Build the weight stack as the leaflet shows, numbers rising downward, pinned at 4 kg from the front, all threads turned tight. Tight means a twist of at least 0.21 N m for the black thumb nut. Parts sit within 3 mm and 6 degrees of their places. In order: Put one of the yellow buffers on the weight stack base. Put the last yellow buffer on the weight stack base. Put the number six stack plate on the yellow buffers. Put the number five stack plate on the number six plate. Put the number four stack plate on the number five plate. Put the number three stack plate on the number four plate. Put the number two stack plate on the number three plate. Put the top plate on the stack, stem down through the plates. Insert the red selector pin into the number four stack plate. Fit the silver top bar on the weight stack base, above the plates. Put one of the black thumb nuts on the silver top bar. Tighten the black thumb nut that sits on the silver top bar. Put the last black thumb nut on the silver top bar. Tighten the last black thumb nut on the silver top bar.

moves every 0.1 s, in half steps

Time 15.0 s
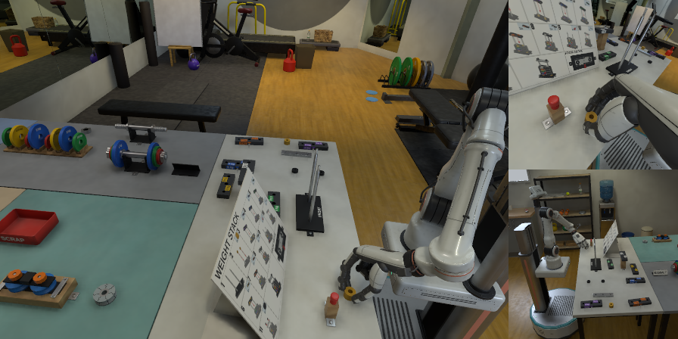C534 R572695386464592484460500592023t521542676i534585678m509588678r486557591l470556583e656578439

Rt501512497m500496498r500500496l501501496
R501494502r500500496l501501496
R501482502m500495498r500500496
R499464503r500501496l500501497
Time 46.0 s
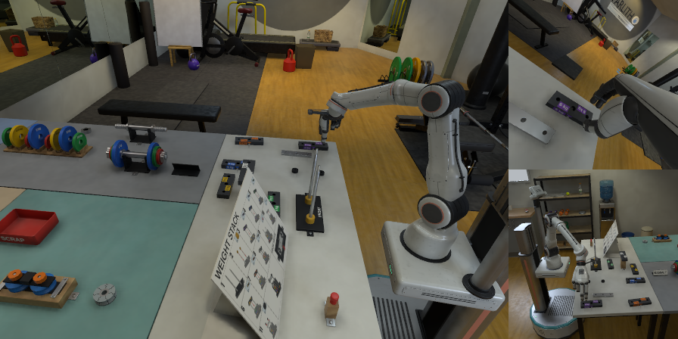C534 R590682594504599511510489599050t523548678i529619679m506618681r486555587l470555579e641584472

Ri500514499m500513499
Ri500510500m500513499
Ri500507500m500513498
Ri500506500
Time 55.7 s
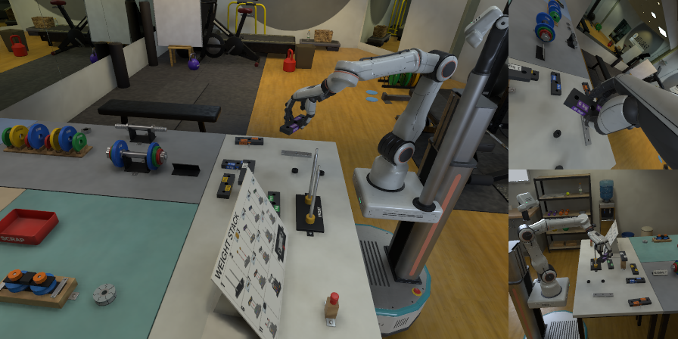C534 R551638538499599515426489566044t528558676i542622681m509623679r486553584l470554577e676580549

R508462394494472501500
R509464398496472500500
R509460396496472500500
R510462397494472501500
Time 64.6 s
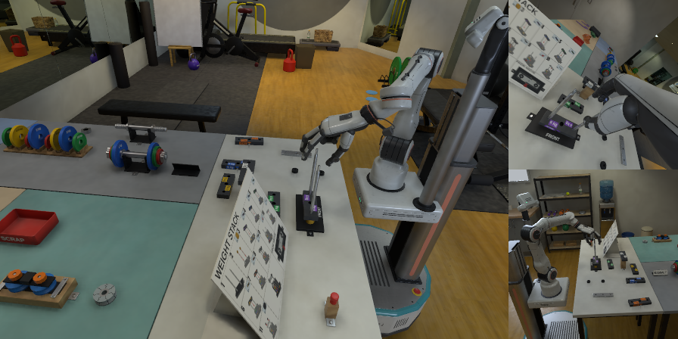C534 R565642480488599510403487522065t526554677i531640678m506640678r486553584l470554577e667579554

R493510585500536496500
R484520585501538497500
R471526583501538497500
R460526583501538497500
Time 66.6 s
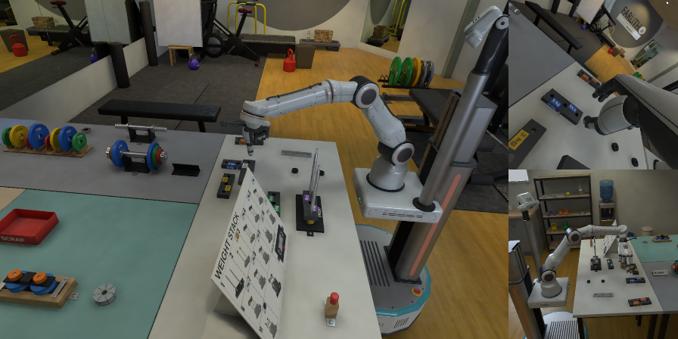C534 R499674542505599510507489599065t526554677i530640678m506640678r486553584l470554577e599602527

R468548516502518503500
R486532508502508503500
R499512503499502503500
hold
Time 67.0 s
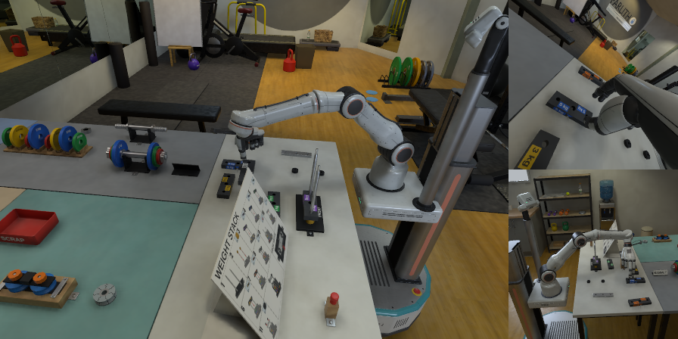C534 R494682544505599511516489598065t526554677i530640678m506640678r486553584l470554577e591610527

hold
hold
R494504501
R483512503
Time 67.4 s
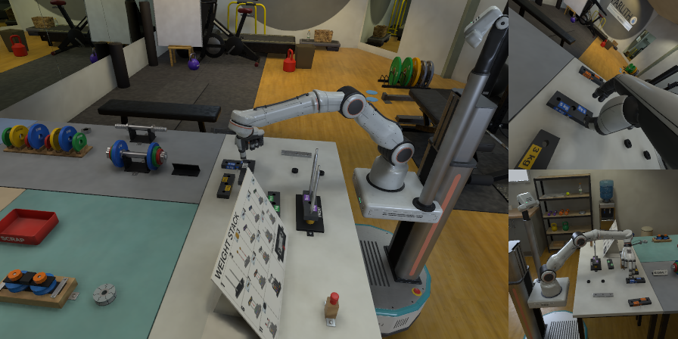C534 R493682544504599510516489598065t526554677i530640678m506640678r486553584l470554577e591610527

R469524506
R458534508
R463540507
R475538505
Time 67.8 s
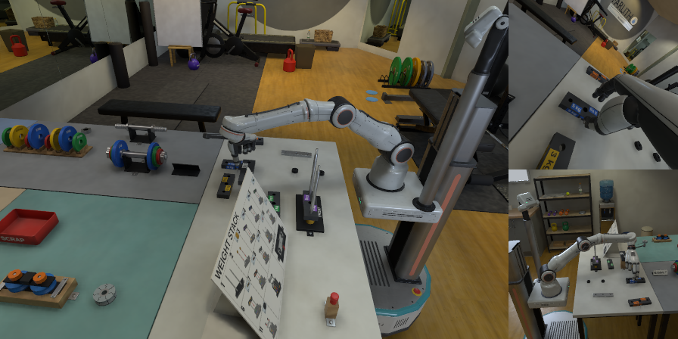C534 R485689545505599510516489598065t526554677i530640678m506640678r486553584l470554577e583621526

R490532503
R498530501
R500524500
R503520501
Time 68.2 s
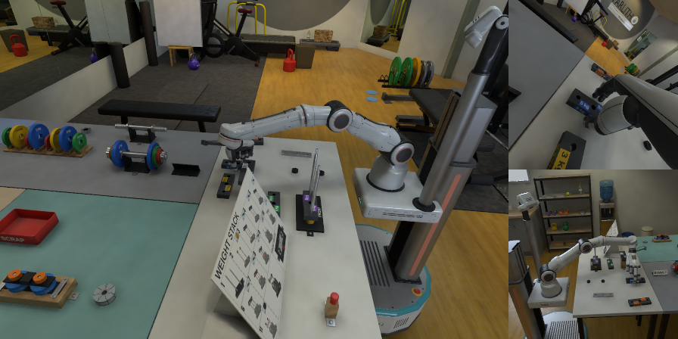C534 R484696545505599510516489598065t526554677i530640678m506640678r486553584l470554577e581624526

R503512501
Rt499502499
Rt499502498
Rt498499499
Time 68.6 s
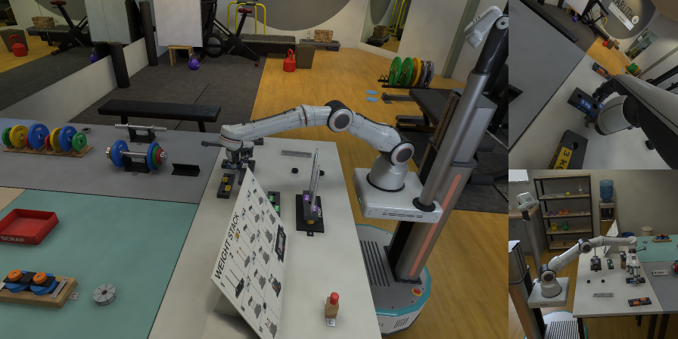C534 R483697545504599510516489598062t525557675i530640678m506640678r486553584l470554577e581623526

Rt499501499i500497500m500489500
Rt500497501i500483503m499483500
Rt500496502i502482502m498488502
Rt505523492i504482502m499483499
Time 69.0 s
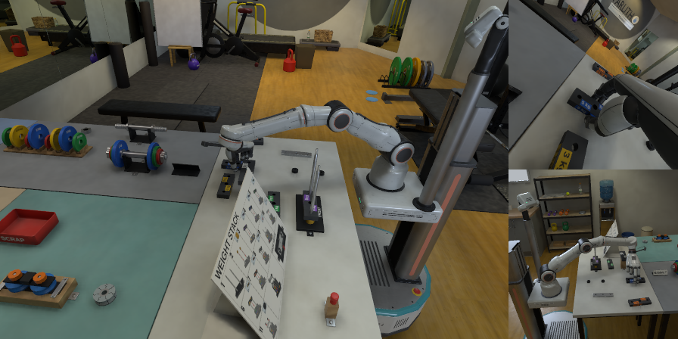C534 R483697545504599510516489598052t525556675i530628680m505629679r486553584l470554577e581623526

Rt506529488i504482500m501483498
Rt505525489i504482500m502483498
Ri504482500m502483498
Ri504482500m502483498
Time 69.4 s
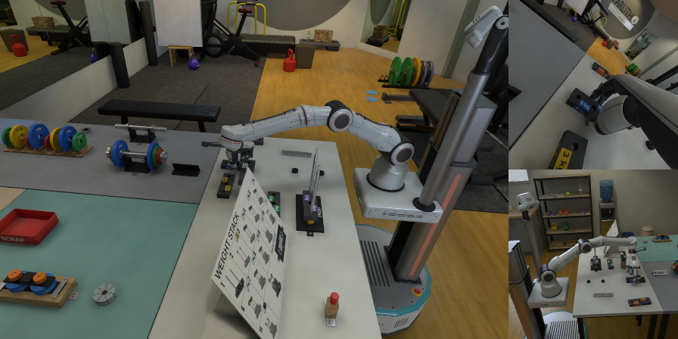C534 R484698545504599511516489598044t528560674i536625680m507626679r486553584l470554577e581624526

Ri504482500
Ri503482500
Ri501482500m499483498
hold
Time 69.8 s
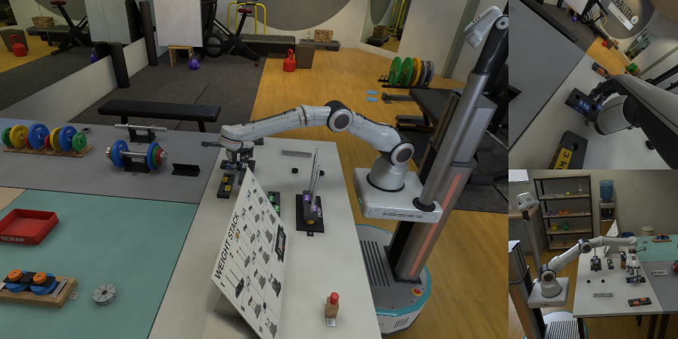C534 R484698545504599510516489598044t529560674i541624680m508626679r486553584l470554577e581624526

hold
R503496501
R503488501
R503478501
R503466501
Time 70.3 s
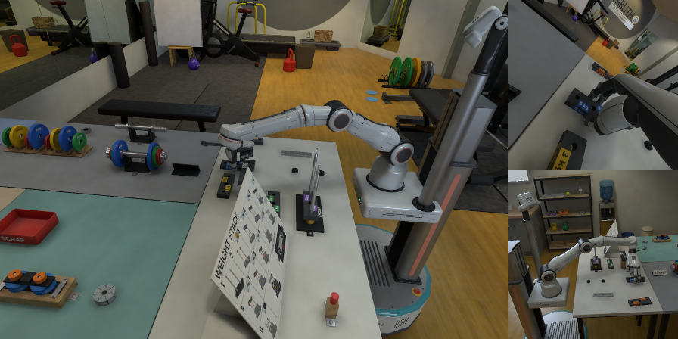C534 R484696545505599510516490598044t529558675i542623681m508624679r486553584l470554577e581623526

R501450502
R501442502
R501446502
R503460501
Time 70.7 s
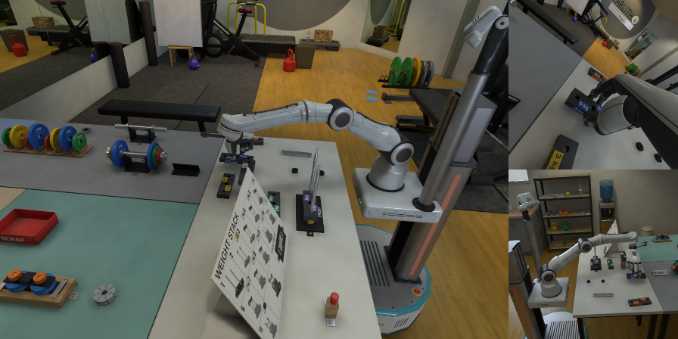C534 R483686545504599510516490598044t529558675i542622681m508623679r486553584l470554577e582622526

hold
hold
R504494502
hold
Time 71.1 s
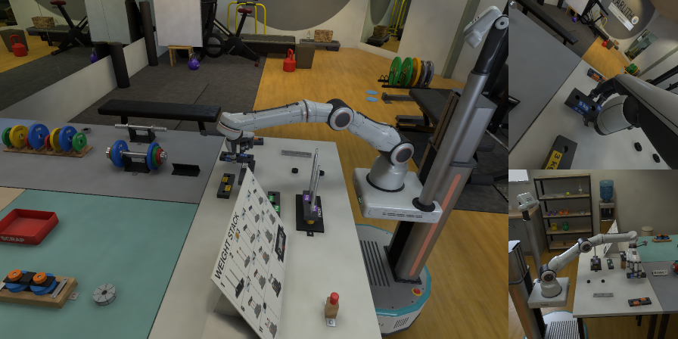C534 R484686545504599510516490598044t529558675i542622681m508623679r486553584l470554577e582622526

R504490502
R506480499503496501500
R511466491503492501500
R524446477502482499500
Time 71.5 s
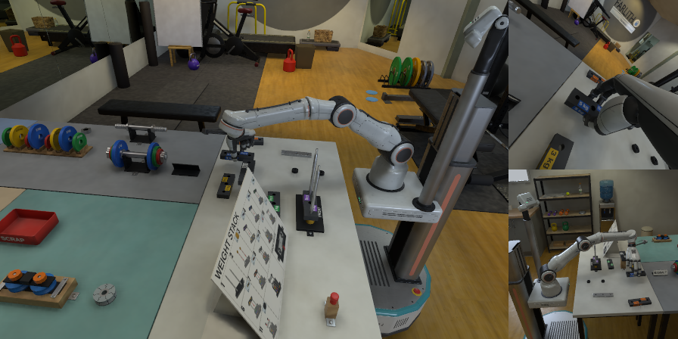C534 R485682543504599510511489599044t529558675i542622681m508623679r486553584l470554577e584619526

R534434467502472499500
R543430459502466499500
R548432454502464499500
R548436452502464499500
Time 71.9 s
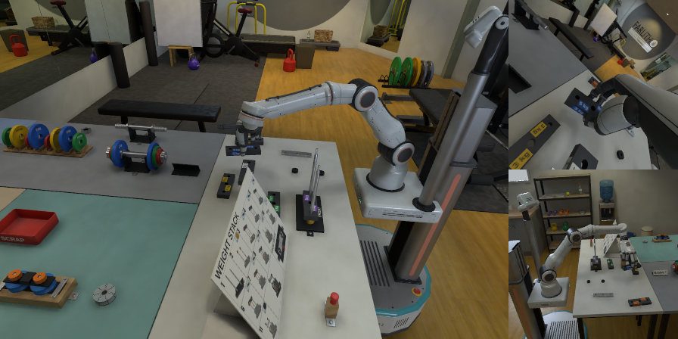C534 R494668534502599512485489598044t529558675i542622681m508623679r486553584l470554577e599601525

R550436451502464499500
R554436449501462497500
R556438449500462500500
R560438447500462500500
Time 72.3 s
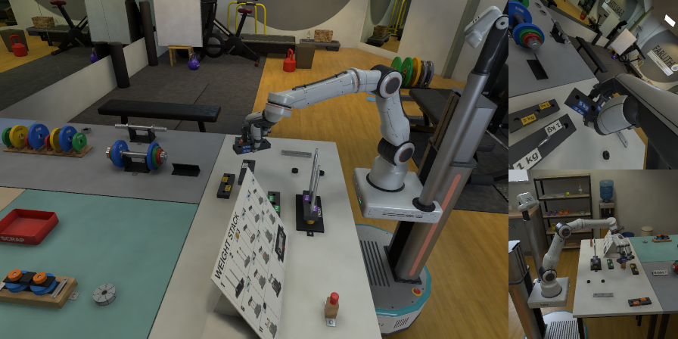C534 R503658524500599512461489591044t529558675i542622681m508623679r486553584l470554577e618589526

R563438445498464501500
R563440445497466499500
R565442444499464498500
R569442442498462501500
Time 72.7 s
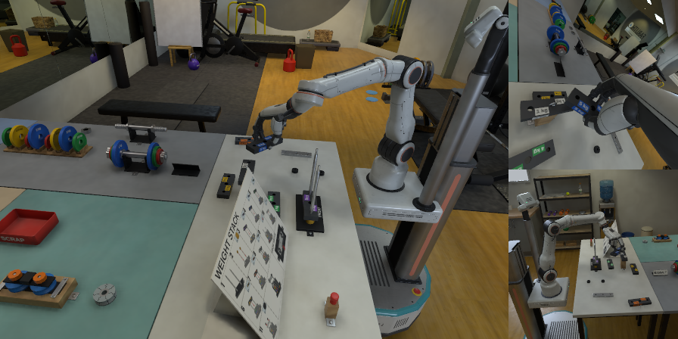C534 R519645509496599510434490574044t529558675i542622681m508623679r486553584l470554577e636581531

R570444441498464501500
R573442442500464500500
R574444440500462500500
R574444440498462501500
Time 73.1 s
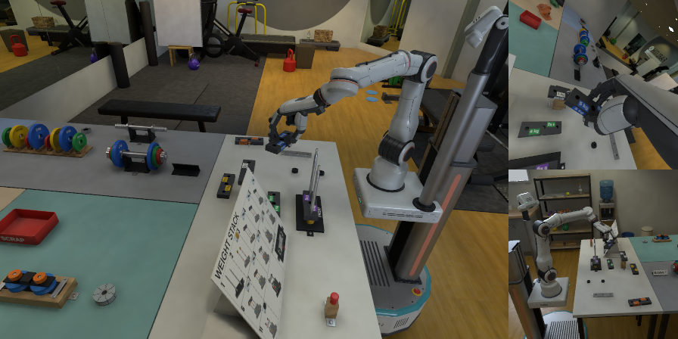C534 R535634495493599509415489552044t529558675i542622681m508623679r486553584l470554577e652578538

R574444440498464501500
R574444440499464498500
R572448441501464497500
R568458441499466498500
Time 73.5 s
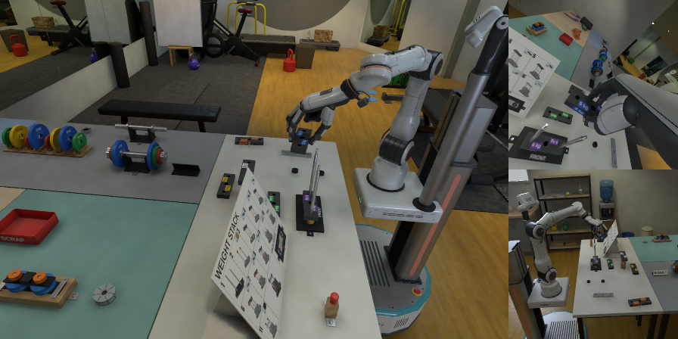C534 R551624482492599508404490526044t529557675i542622681m508623679r486553584l470554577e661578545

R560468447499468498500
R542486465499478498500
R524502482499488498500
R508506493
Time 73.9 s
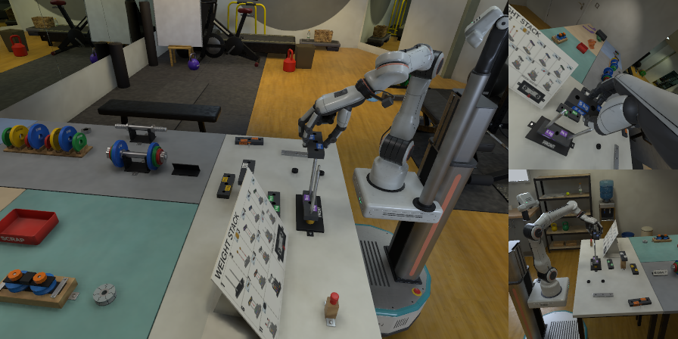C534 R559624474492599507401491512044t529557675i542622681m508623679r486553584l470554577e664578549

hold
hold
hold
R508496502498500501500
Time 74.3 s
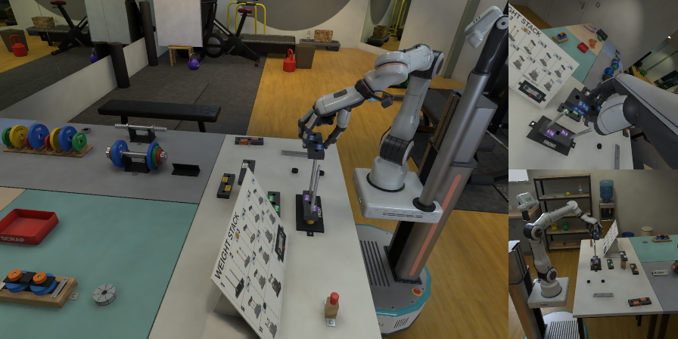C534 R558624474492600506401492512044t529558675i542622681m508623679r486553584l470554577e664578549

R513500502
R517504502
R516508500498500501500
R514512501
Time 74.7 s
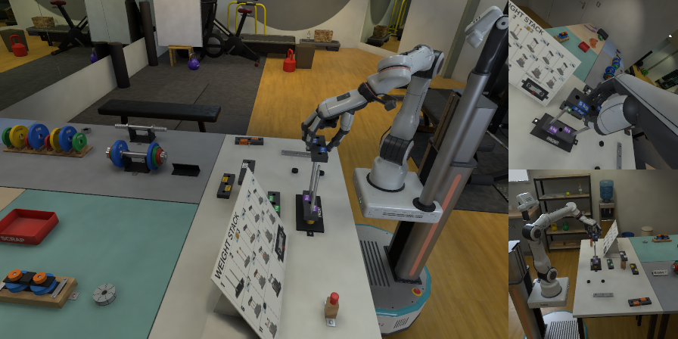C534 R562627474493600505401492512044t529557675i542622681m508623679r486553584l470554577e665579551

R508514502
R505512504
R504512502
R501512502
